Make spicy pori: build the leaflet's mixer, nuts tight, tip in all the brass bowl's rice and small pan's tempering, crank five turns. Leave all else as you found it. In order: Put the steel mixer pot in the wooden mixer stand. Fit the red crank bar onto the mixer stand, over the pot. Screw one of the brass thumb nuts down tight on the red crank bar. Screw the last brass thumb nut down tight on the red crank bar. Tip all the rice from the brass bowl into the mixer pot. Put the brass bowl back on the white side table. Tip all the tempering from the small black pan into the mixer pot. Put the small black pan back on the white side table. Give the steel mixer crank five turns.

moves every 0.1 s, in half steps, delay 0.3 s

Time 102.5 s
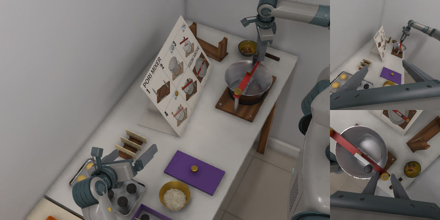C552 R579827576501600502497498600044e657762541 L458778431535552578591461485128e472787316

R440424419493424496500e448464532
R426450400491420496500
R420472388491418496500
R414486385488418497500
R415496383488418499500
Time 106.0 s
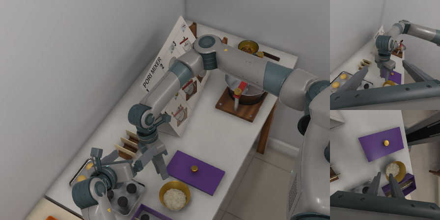C552 R475836440520594472551466421030e521764519 L457778430535552578591461485128e472787316

hold
hold
hold
R503498503
hold
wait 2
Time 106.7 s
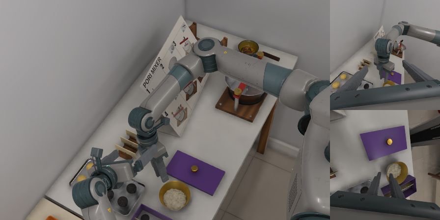C552 R475839439520594472555466424030e521766519 L458778430535552578591461485128e472787316

hold
R506502489498498500500
R511508480
R516526473
R518544475500498500500
R516548481
R511542486
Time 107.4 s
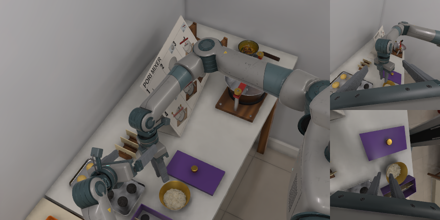C552 R476839439520594471555465424030e521766519 L458778431535552578591461485128e472787316

R508532490
R508526491
R506516493500500500500
hold
hold
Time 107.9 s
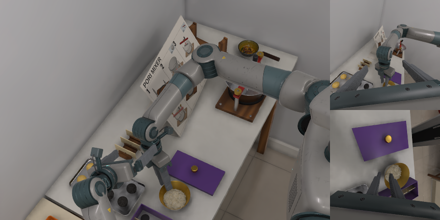C552 R478848435520594472556465425030e520771517 L458778431535552578591461485128e472787316

hold
R502498500500500500470
hold
hold
hold
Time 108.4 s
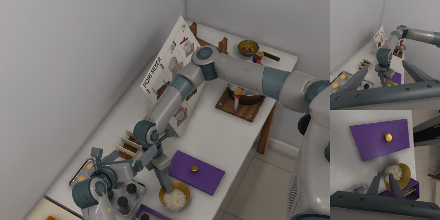C552 R479850434521594472556465425030e520773516 L458778430535552578591461485128e472787316

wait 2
R502484498
R502470498
R502456498
R502454498e495472503
R502464500
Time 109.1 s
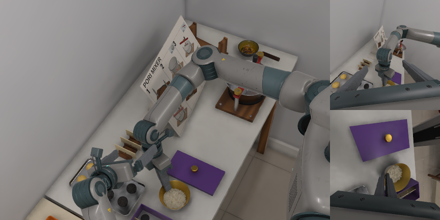C552 R479849434521594472555465424005e520773516 L458778431535552578591461485128e472787316

hold
hold
hold
hold
R505484513500494502500
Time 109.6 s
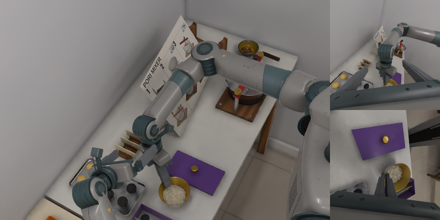C552 R479843434520594472556465424005e520768517 L458778430535552578591461485128e472788316

R510472531499486504500
R521460564501474506500
R531458593500464508500
R540458617502458509500
R544458628502454509500e567466568
R545460631504452509500e571464567
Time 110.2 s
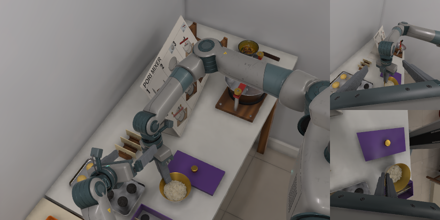C552 R480839438520594473561466428005e522766520 L457778430535552578591461485128e472788316

R547462631506452511500e574464563
R549464631506452511500
R549464631508452510500
R552464630508452510500
R552464630510452510500
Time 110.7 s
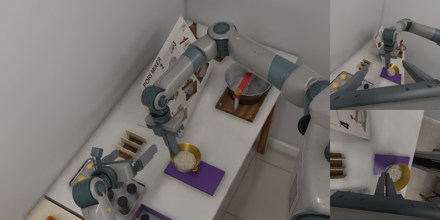C552 R488832463520596481583473451005e536759534 L458778431535552578591461485128e472787316

R554466628510452510500e594476549
R554466628510452510500e597472546
R556464629510452508500
R558466627512452509500
R560466628512454509500
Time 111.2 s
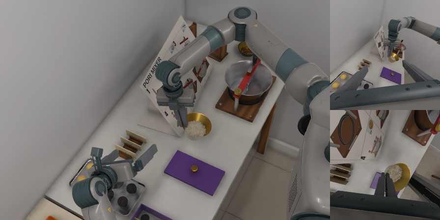C552 R497825490517598493596482480005e554754546 L458778431535552578591461485128e472788316

R560466628514454511500
R560466628514454511500
R561466626516454510500
R563468624516454510500
R560470617517456508500
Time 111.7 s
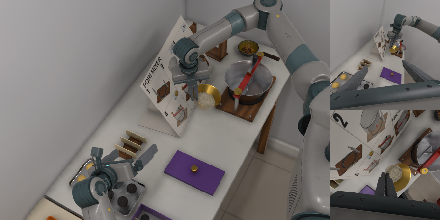C552 R508819517509599505599490512005e577750554 L458778431535552578591461485128e472788316

R552474599513464507500
R540480572511474504500
R524486542
R510492519504492501500
hold
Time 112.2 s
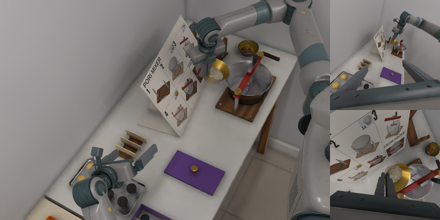C552 R520813542499599516591494541005e602750557 L458778431535552578591461485128e472788316

hold
hold
hold
R503496497502500500500
R503496497502500502500
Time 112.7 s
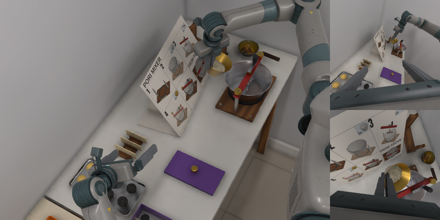C552 R523812548496598519588494547005e607750557 L457778431535552578591461485128e472788316

R503492497501500513500
R504488499500500527500
R511486498500500539500
R515484499498500547500
R517484498499498551500
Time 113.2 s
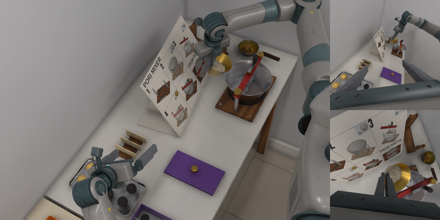C552 R523812547494598519588496547005e609750557 L458778431535552578591461485128e472788316

R516486499499498551500e631512463 Le499500506
R521488498499498551500
R523488497499498551500
R529490496500500549500
R531492497502500549500
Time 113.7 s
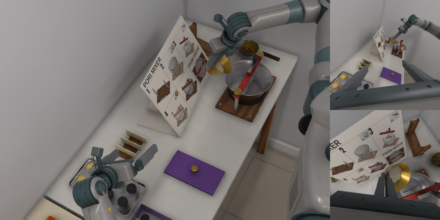C552 R525810548465592518585523548005e632751553 L458778431535552578591461485128e472788316

R533492497502500547500e616528429
R533494497500498545500
R534496495501498541500
R533498497502498539500
R532498495502500537500
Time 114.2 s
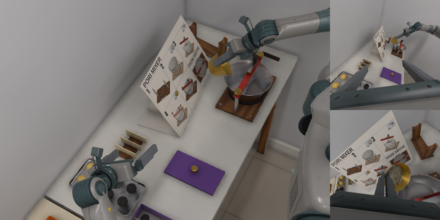C552 R530809548435574518572551548005e659755540 L458778431535552578591461485128e472788317

R532496495500500537500
R532494495500500537500
R533492497500500537500
R533492497500500537500
R535490497500500537500
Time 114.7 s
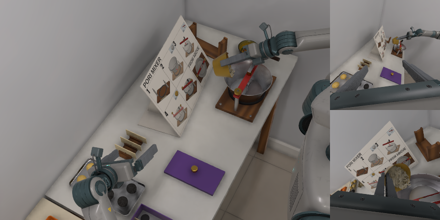C552 R536808548417553518554568549005e676762526 L458778431535552578591461485128e472788317

R535490497502498537500
R535490497503500535500
R535492497503500535500e518504475
R535492497500500537500e514506481
R535494497500500537500
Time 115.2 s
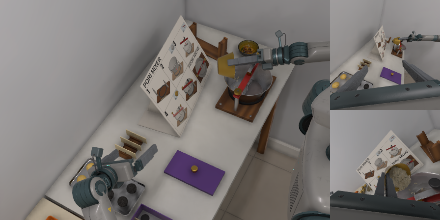C552 R543807548406530518535580548005e686765515 L458778431535552578591461485128e472787317

R535496497500500537500
R534498495501500535500
R530498494501498531500
R519498496502498521500
R511498496
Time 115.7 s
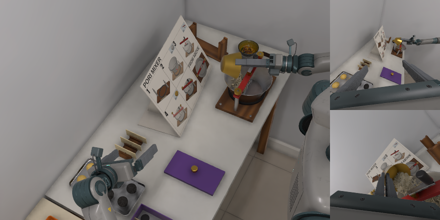C552 R550807548402505518513586549005e689767510 L458778431535552578591461485128e472788317

R505498497501500504500
hold
hold
hold
R500496498
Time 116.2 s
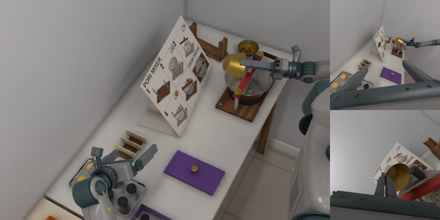C552 R553807547402491517501587549005e689771509 L458778431535552578591461485128e472788317

hold
hold
hold
hold
R501496496
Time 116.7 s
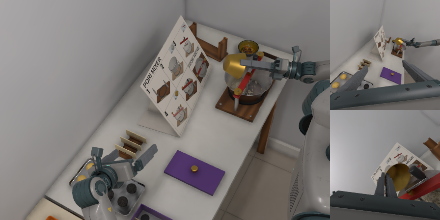C552 R553807547402491517501587549005e689771509 L458778431535552578591461485128e472788317

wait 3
R492496500498500489500
R481496504497500477500
R469496503495500464500
R461496500497500458500
R457498499498500454500
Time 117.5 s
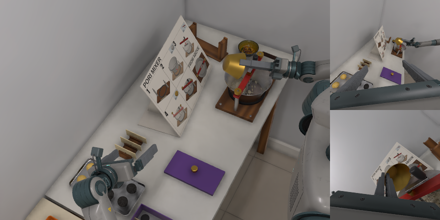C552 R553807548402494517503587549005e689771509 L458778431535552578591461485128e472788317

R458500497500500453500
R458504497500500451500
R458504497500500451500
R460504497500500451500
R460502493500500453500e435480574
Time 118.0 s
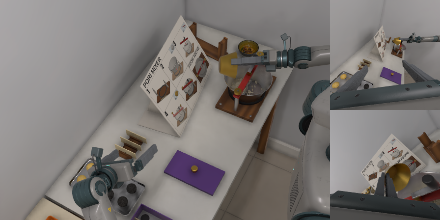C552 R544807548405525517530583547005e687764514 L458778431535552578591461485128e472788317

R458502477493502458500e424484578
R457500452485504464500e420490575
R453498424477508466500e403492581
R447498405472512469500e385490588
R443500394470514469500e365484594
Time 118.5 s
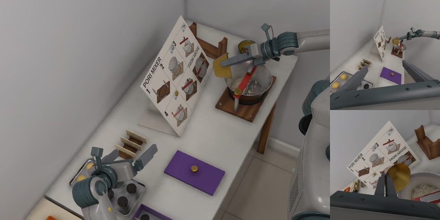C552 R535809546418555516556570545005e676761526 L458778431535552578591461485128e472788317

R442504391468516468500e343478593
R442504391468518468500e325466589
R442508391468520468500
R442508389470522469500
R443510387470522469500
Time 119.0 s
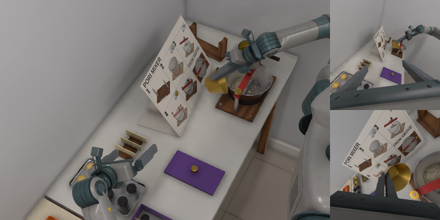C552 R524809527434575509574562526005e653759543 L458778431535552578591461486128e472787317

R443510387472524467500e292454533
R442512389472526467500e294450517
R442514389474526468500
R444516390474528468500
R446516390476528468500
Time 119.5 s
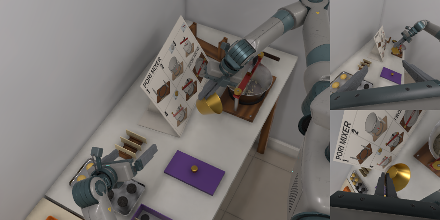C552 R512812505454589500589546502005e615751556 L458778431535552578591461486128e472788317

R446518390478530469500
R447518388478532469500
R447520388480532469500e342486445
R449520387482534470500
R451520387484534470500
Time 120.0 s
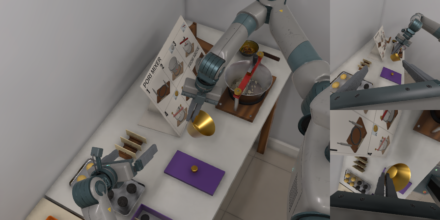C552 R500816484475596492595523477005e577743554 L458778431535552578591461485128e472788317

R453522387484534468500
R452524389484534468500
R454530390486536468500
R456538392488536469500e390528415
R459552395492536470500e396536412
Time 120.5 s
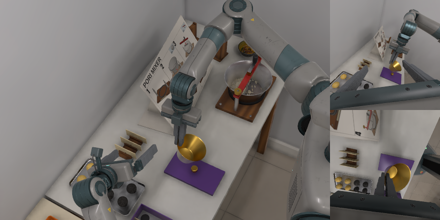C552 R490821461494598484588497453005e546742541 L458778431535552578591461485128e472788317

R462566402492536470500e408548413
R470584420494538470500e425566422
R478598440496536472500e443574434
R487592464496528479500e465568455
R496578483499518485500e478558469
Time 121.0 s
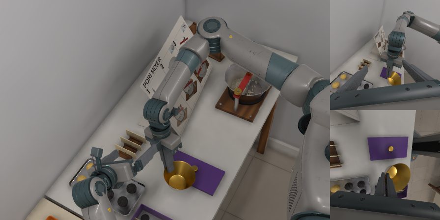C552 R481831440512597477571475434005e525748524 L458778430535552578591461485128e472787316

R501558494e491544484
R502540498e496528491
R502522500500502500500e495514493
R500510500498502500519
hold
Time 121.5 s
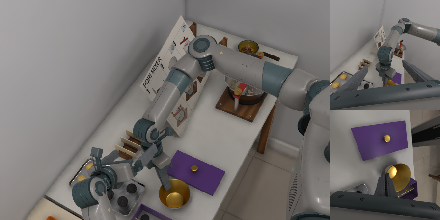C552 R479848434520594473556466424005e517760516 L458778431535552578591461485128e472787316

hold
hold
hold
hold
hold
hold
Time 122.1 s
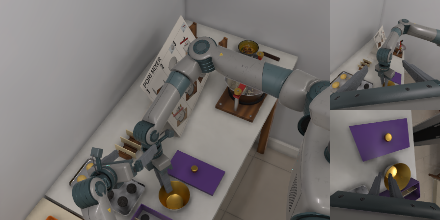C552 R478850434520594472555466424024e517762515 L458778430535552578591461485128e472788316

R504498501
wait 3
R499482506
R494462511
R490428516
R488406518
R491406514
R496424509e500458502
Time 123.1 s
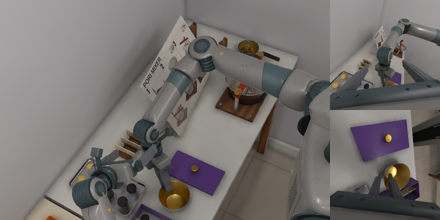C552 R478848435520594472555466424024e518761516 L458778430535552578591461485128e472788317

R499452504
hold
hold
hold
hold
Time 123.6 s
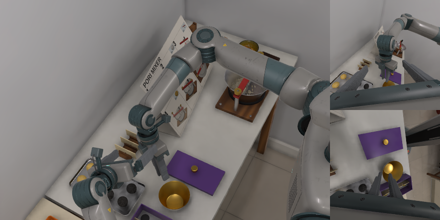C552 R476832437520594472555466424024e519752518 L458778431535552578591461485128e472788317

hold
B498500497
B491499486
B481498471
B471498456
B463498445
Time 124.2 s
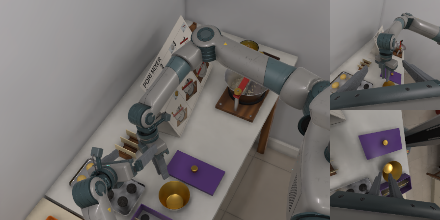C552 R477831438520594472554466423024e519751518 L458778431536552578591461485128e472788317

B457497435
B454497430
B453498427
B455498429
B458498434
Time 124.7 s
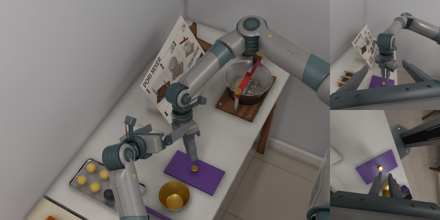C552 R507831457514594469539466414024e559751527 L488778454550552570586461468128e478788336

B463498443
B470498454
B480499467
B490499483
hold
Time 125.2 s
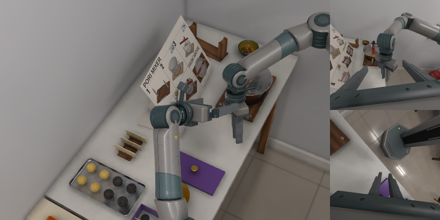C552 R548831473506594466517465408024e617751528 L529778474565552556576461448128e491788363

hold
hold
hold
hold
hold
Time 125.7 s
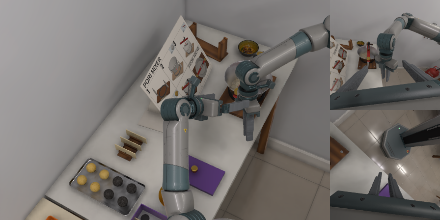C552 R555832475505594466513465407024e631751526 L535778477567552553574461445128e496788370

hold
hold
hold
hold
R502496498500498500516
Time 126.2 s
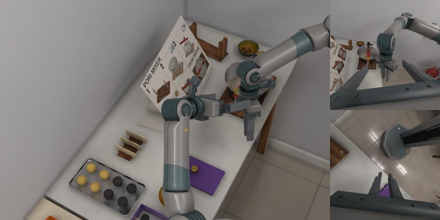C552 R556831475505594466513466407024e631751526 L536778477567552553574461445128e496788369

R505482507503492505500
R508468520506484511500
R520456551513468523500
R533454583518454530500
R545460612523444534500e598478529
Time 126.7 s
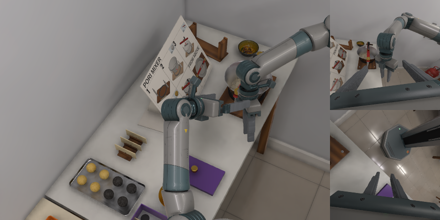C552 R556830475505594467516466407040e631751526 L536778477567552553574461445128e496788369

R554470628527438535500e609484528
R556482637530434533500e611490524
R558492639532434532500e617496519
R555494641535434528500
R555498641539434527500
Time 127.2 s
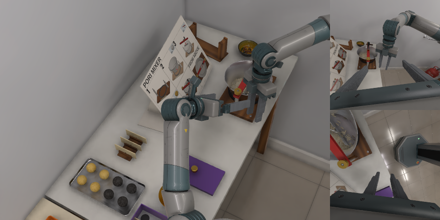C552 R563823494493598480552486415040e646746531 L536778477567552553574461445128e496787369

R555496641542434523500
R558496639542434521500
R558496639543434518500e603510496
R557496641546434516500e596508492
R557496641548436513500e590508489
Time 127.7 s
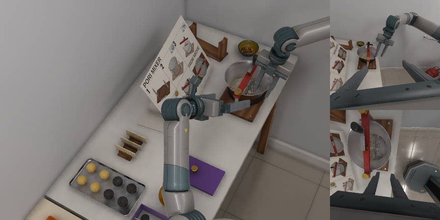C552 R573822523478598497584517449040e670746534 L536778477567552553574461445128e496788369

R555496641551436511500e587508486
R556494639554438508500
R558496639554438506500
R558502637557440502500
R556510637557442500500
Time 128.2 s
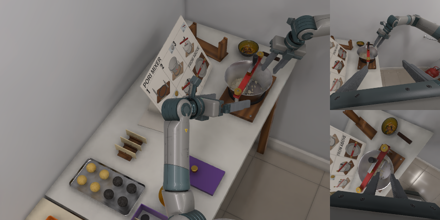C552 R585822553465593515594535499040e691748533 L536778477567552553574461445128e496788369

R553528632560444499500
R551548624560446495500
R541572603561448493500e520530492
R530588578559454492500
R519586545547464492500
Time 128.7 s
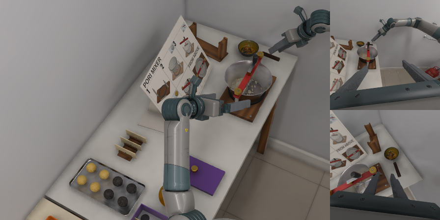C552 R595824581454582532583527549040e704752529 L536778477567552553574461445128e496788369

R508570520534474495500
R501542504
R500520498
R501504496504498499500
hold
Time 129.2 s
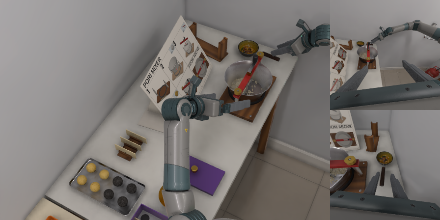C552 R600840594447572545566502575040e707758528 L536778477567552553574461445128e496788369

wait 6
R499496496
hold
hold
R486502497
R474510498
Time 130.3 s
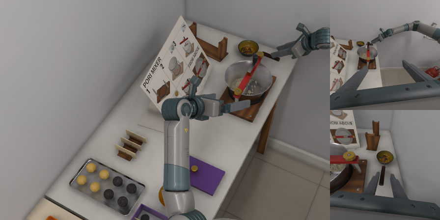C552 R601842594446571546565500576040e707760528 L536778477567552553574461445128e496788369

R461526510
R457540521
R460544524
R469538522
R476528515
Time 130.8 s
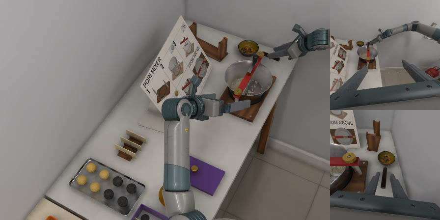C552 R596845595446571546565500576040e704761529 L536778477567552553574461445128e496788369

R483520513
hold
R495504503
hold
hold
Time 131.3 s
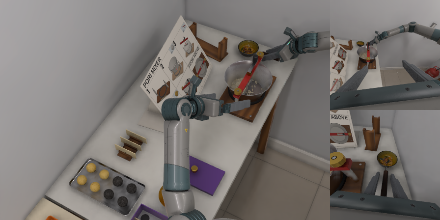C552 R590852599446571546565500576040e694765531 L536778477567552553574461445128e496788369

hold
R500496498502500500460
hold
hold
hold
hold
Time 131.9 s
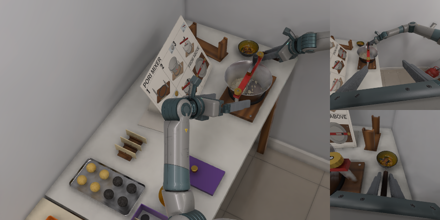C552 R590852600446571546565500576017e693765531 L536778477567552553574461445128e496788369

hold
R499494496
R499482496
R499468496
R500454498
R500450498
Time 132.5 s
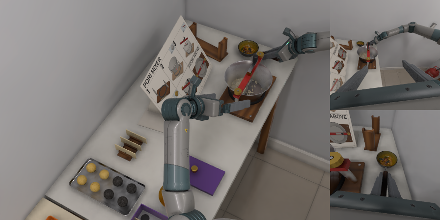C552 R590852600446571546565500576017e693766531 L536778477567552553574461445128e496788369

R501460496
R500476498502500502500
hold
hold
hold
